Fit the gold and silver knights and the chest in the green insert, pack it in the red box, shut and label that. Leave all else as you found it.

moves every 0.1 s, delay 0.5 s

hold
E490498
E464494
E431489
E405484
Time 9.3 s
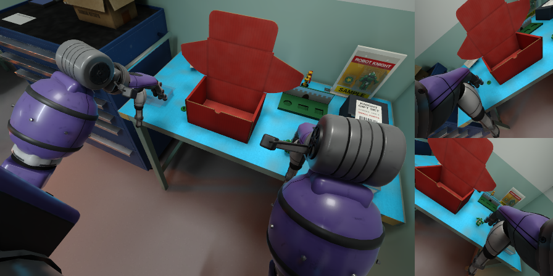C552 R544592308500600500543500590096t515488623i521606624m504606625r487607622e525599237 L458598355500600500457500410096t515512623i521394624m504394625r487393622e409586281 E525553

E395482
E406484
E436489
hold
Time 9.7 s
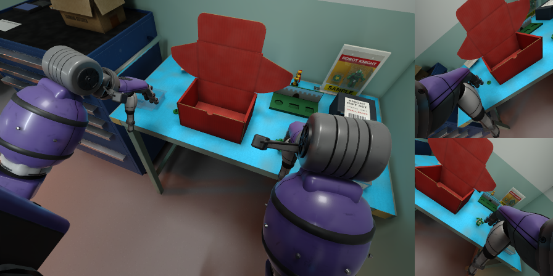C551 R534593313500600500532500595096t515488623i521606624m504606625r487607622e525599240 L443598349500600500468500405096t515512623i521394624m504394625r487393622e404586269 E518551

hold
hold
hold
hold
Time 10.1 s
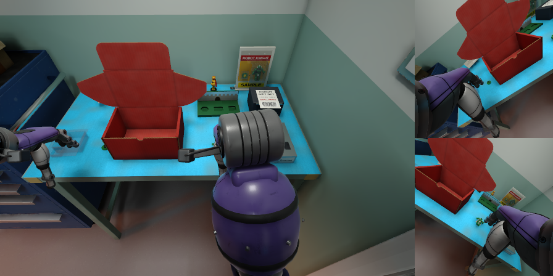C547 R500594320500600500492500600096t515488623i521606624m504606625r487607622e520600250 L402600318500600500508500400096t515512623i521394624m504394625r487393622e397587229 E495547

hold
hold
hold
Ri501500500m501500500r500484501
Ri502500500r500456492
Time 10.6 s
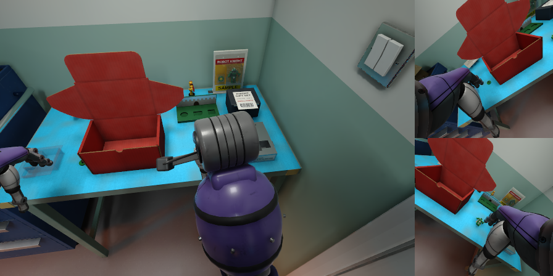C547 R495594320500600500487500599096t515488623i521606624m504606625r487607622e519600251 L398600313500600500513500401096t515512623i521394624m504394625r487393622e398587224 E492547

Rm502500500r502438465
Rr503452448
Ri501500500r503478457
Rr501496479
Rr500499493
R501500501t500501500i500496501m500498500r500500496 L500499501
R513497509505499499500t500507501i500490501m500493500e521505509 L501487510501501500500
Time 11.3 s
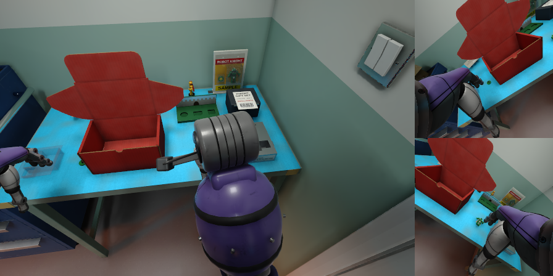C547 R495594320500600500487500599096t515488623i523605624m505606625r488550602e519600251 L398600313500600500513500401096t515512623i521394624m504394625r487393622e398587224 E492547

R528494519511497499500t500511501i500486501m500488500r500501498e548508519 L502471522501502500500
R536492525513496499500t500514501i500488500m500488500e564506522 L504462529501502500500
R538492526513496499500t500513500i500489500m500488500e570501519 L504460530501502500500
R538491525514496499500t500512500i500490500m500488500e572495513 L503460529502503500500
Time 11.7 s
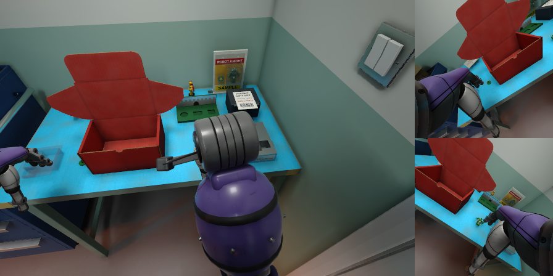C547 R495594320500600500487500599096t515488623i524605624m506606625r490539569e519600251 L398600313500600500513500401096t515512623i521394624m504394625r487393622e398587224 E492547

R537492524514496499500t500506500i500496500m500489500e560493502 L503461528
R537492525514496499500t500506500i500496500m500495500e547494493 L503460529502502501500
R537493525514496499500t500503500i500499500m501500500 L503461529502503501500
R537493525514496498500t500510499i500495499m500498499r500500499 L503461529502503500500
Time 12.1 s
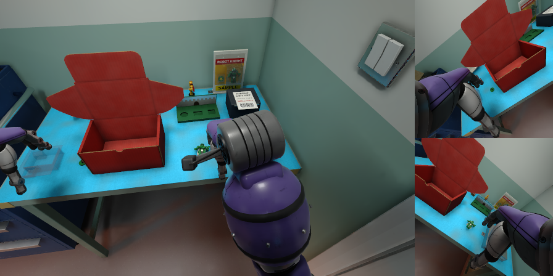C547 R508591329502599516483485597076t515501624i524590626m506594625r490540566e544602259 L399587323500600501510501401096t515512623i521394624m504394625r487393622e394581240 E492547

R538493526514496498500t500501500i500499500m500498500r500500501 L503461529502502500500
R537493526514496499500r500500501 L503475519
R537493525514496499500r500500501 L501490507501501500500
R500500499500500500500 L500500499500500500500
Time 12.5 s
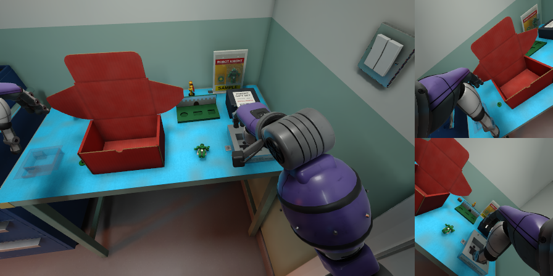C547 R524587341502593535476466591057t515510624i524583626m506583625r490540566e566600258 L401570335499600503507503400096t515512623i521394624m504394625r487393622e393571257 E492547

hold
hold
R501500500
hold
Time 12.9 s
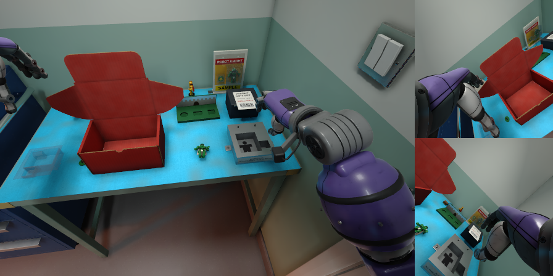C547 R537585350502586551471452583053t515513624i524581626m506581625r490540567e577597253 L402557345500600505504505400096t515512623i521394624m504394625r487393622e396562267 E492547

hold
B502503501
B506510502
B511518502
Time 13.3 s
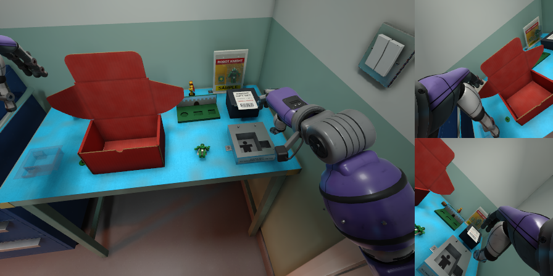C547 R538584351502586552471451582054t515512624i524581626m506581625r490540567e577597254 L402557345500600505504505400096t515512623i521394624m504394625r487393622e395563267 E492547

B515525503
B517529504
B516529504
B514524503
B510517502
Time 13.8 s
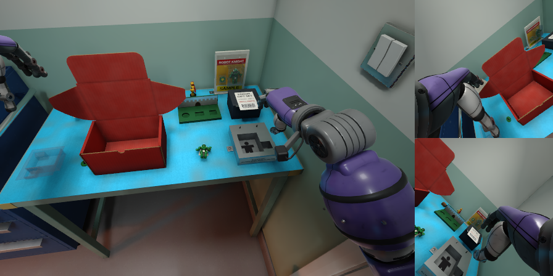C547 R537584351501586552471451582054t515512624i524581626m506581625r490540567e575597254 L402557345499600505504505400096t515512623i521394624m504394625r487393622e394563268 E492547

B505508501
B505500504
B515495513
B529491525
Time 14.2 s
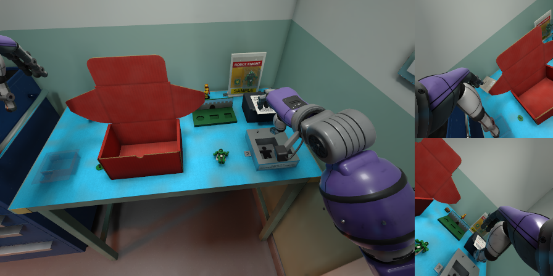C547 R538584351502586552471451582054t515512624i524581626m506581625r490540567e577597254 L402557345500600505504505400096t515512623i521394624m504394625r487393622e396563267 E492547

B542489535
B551487543
B557486548
B559486549
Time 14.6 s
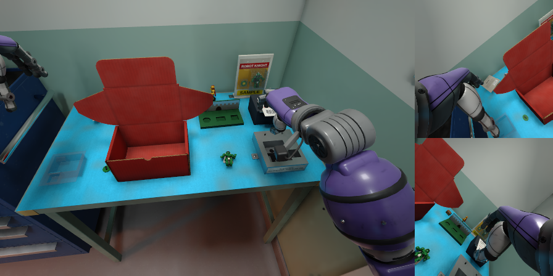C546 R537584351502585552471451582054t515512624i524581626m506581625r490540567e576597256 L402556345500600505504505400096t515512623i521394624m504394625r487393622e395563269 E492547

B556487547
B550488543
B539490534
B527493524
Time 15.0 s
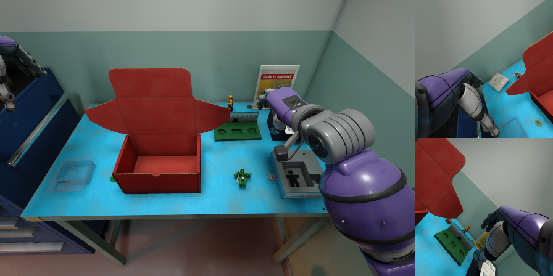C547 R537584351502586552471451582054t515512624i524581626m506581625r490540567e576597254 L402557345500600505504505400096t515512623i521394624m504394625r487393622e395563267 E492547

B514496513
hold
hold
hold
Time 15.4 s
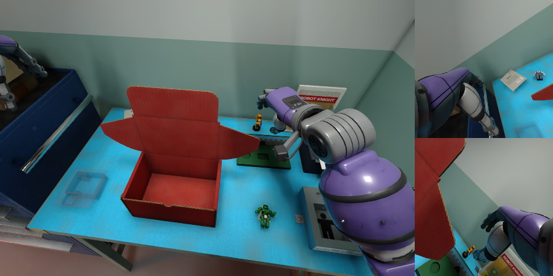C547 R537584351502586551471451583054t515512624i524581626m506581625r490540567e576597253 L402557345500600504504504400096t515512623i521394624m504394625r487393622e395563266 E492547

hold
hold
hold
hold
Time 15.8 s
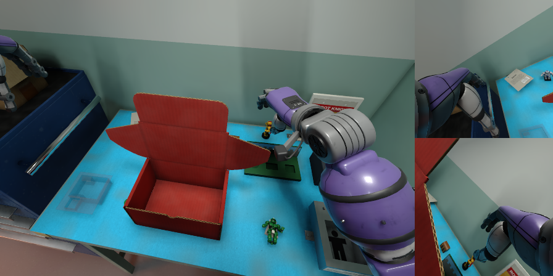C547 R537584351502586551471451582054t515512624i524581626m506581625r490540567e576597254 L402557345500600505504505400096t515512623i521394624m504394625r487393622e395563267 E492547

hold
hold
R498507508499493497500
R497514516498486495500
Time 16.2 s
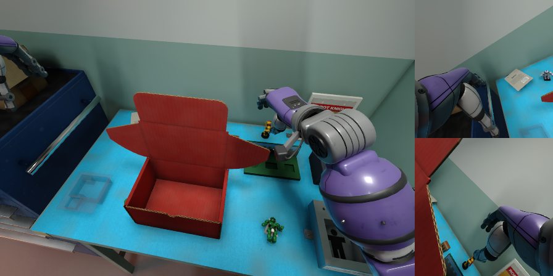C547 R537584351502586551471451582054t515512624i524581626m506581625r490540567e576597254 L402557345500600505504505400096t515512623i521394624m504394625r487393622e395563267 E492547

R497516519497484494500
R497516519497484494500
R496517519497484494500
R497516519497484495500
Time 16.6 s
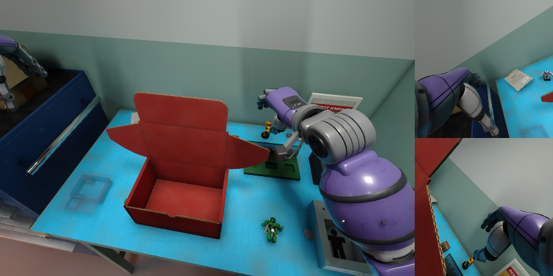C547 R537585352501586551467452581054t515512624i524581626m506581625r490540567e578596255 L402557345500600505504505400096t515512623i521394624m504394625r487393622e395563267 E492547

R497516519497483495500
R496517519497484494500
R495518517497484494500
R494518516497484494500
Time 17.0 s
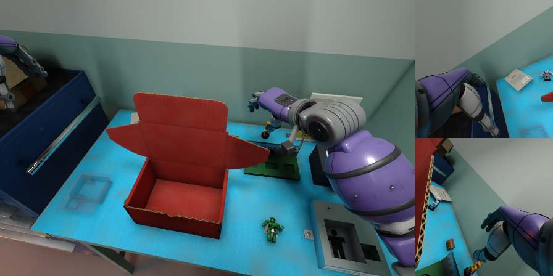C547 R535593360498588547444460573054t515512624i524581626m506581625r490540567e586589262 L402557345500600505504505400096t515512623i521394624m504394625r487393622e395563267 E492547

R493519513497485494500
R490521511496485494500
R488522508496485493500
R486524506496484493500
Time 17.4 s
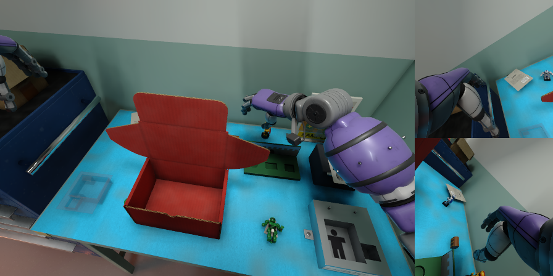C547 R534600368495591541425469558054t515512624i524581626m506581625r490540567e588581272 L402557345499600505504505400096t515512623i521394624m504394625r487393622e395563267 E492547

R486525504496485493500
R486524503497486493500
R491515502498491496500
hold
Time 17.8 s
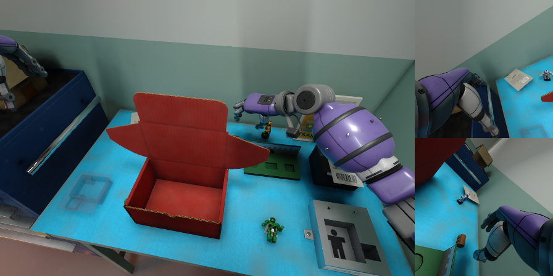C547 R530610373495594535411480540054t515512624i524581626m506581625r490540567e582578282 L402557345499600505504505400096t515512623i521394624m504394625r487393622e395563267 E492547

hold
hold
R496505502501495499500
R492511505501490499500
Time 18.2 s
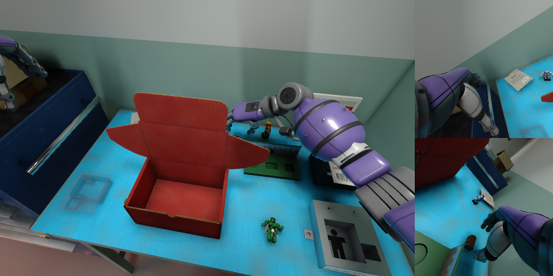C547 R524619374497596529403490523054t515512624i524581626m506581625r490540567e574576289 L402557345499600505504505400096t515512623i521394624m504394625r487393622e395563267 E492547

R493517506500493500500
R496522507
R499524507
R499521507
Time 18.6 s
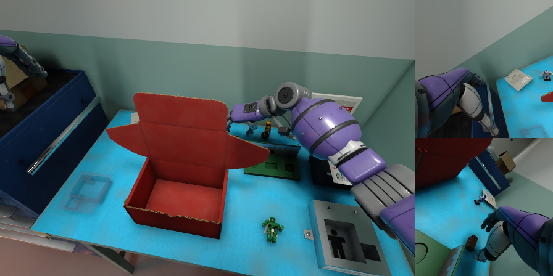C547 R524620375496596529402490520054t515512624i524581626m506581625r490540567e573576290 L402557345500600505504505400096t515512623i521394624m504394625r487393622e395563267 E492547

R499513504
hold
hold
R501500500t500503500i500497500m500497500
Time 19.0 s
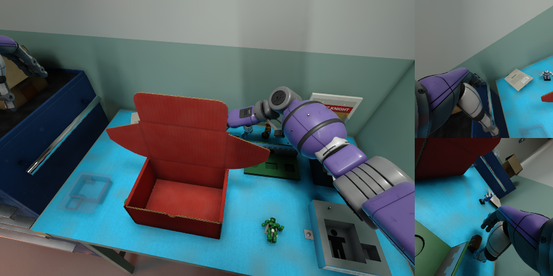C547 R522629377494596529401490513054t515512624i524581626m506581625r490540567e566575293 L402557345500600505504505400096t515512623i521394624m504394625r487393622e395563267 E492547

Rt500505500i500495500m500495500
Rt500505500i500495500m500495500
Rt500505500i500495500m500495500
Rt500504500i500495500m500495500
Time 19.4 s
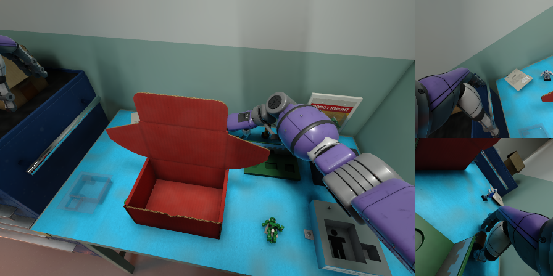C547 R521632379494595529401490514054t515512624i524581626m506581625r490540567e563575294 L402557345500600505504505400096t515512623i521394624m504394625r487393622e395563267 E492547

Rt500504500i500494500m500495500
Rt500504500i500494500m500495500
Rt500504500i500494500m500495500
Rt500501500i500497500m500495500
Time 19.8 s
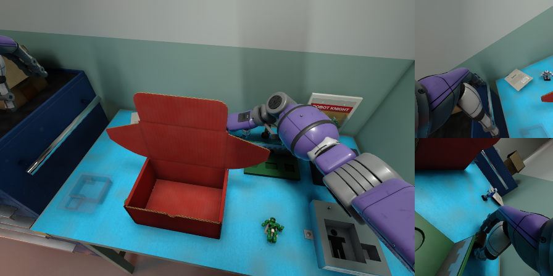C547 R521632379494596529401490514043t515517624i524576626m506575625r490540567e563575294 L402557345500600505504505400096t515512623i521394624m504394625r487393622e395563267 E492547

Rm500499500
R500501500t500506499i500497499m500499499r500500499
Rt501512498i499495499m500497499r500500497
Rt501514497i499494498m500495498
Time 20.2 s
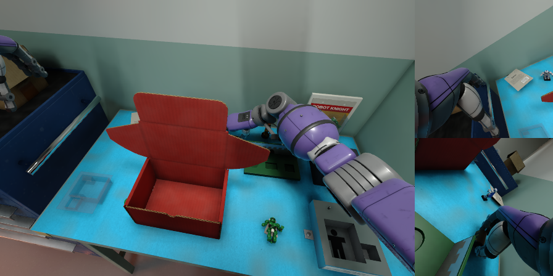C547 R521632379494596529401490514034t515520625i524570626m506570625r490540567e563575294 L402557345500600505504505400096t515512623i521394624m504394625r487393622e395563267 E492547

Rr500500497
Ri499492498m500494498r500500497
Rr500500497
Rt501513498r500500497
R500498500
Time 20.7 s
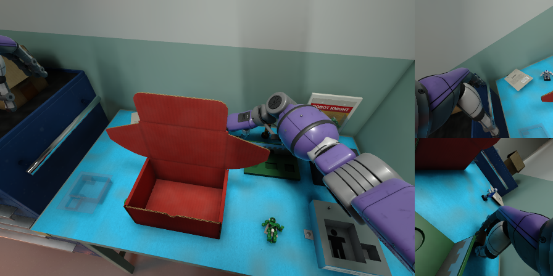C547 R521632379494595529401490514032t515521624i524569626m506569625r490540565e563575294 L402557345500600505504505400096t515512623i521394624m504394625r487393622e395563267 E492547

R500491500r500501497
R500484500
R500481500
R500481500t502513497r500501498
R500488500
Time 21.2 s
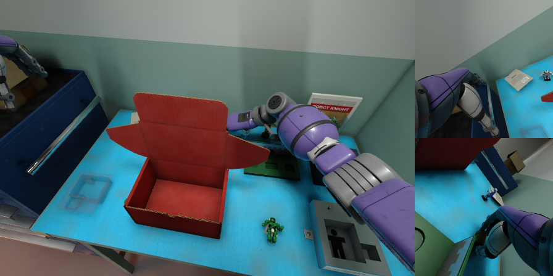C547 R521632379494596529401490514031t515522624i523568625m506568625r490540560e563575294 L402557345500600505504505400096t515512623i521394624m504394625r487393622e395563267 E492547

hold
hold
R504484487502496502500
R509469473505492504500
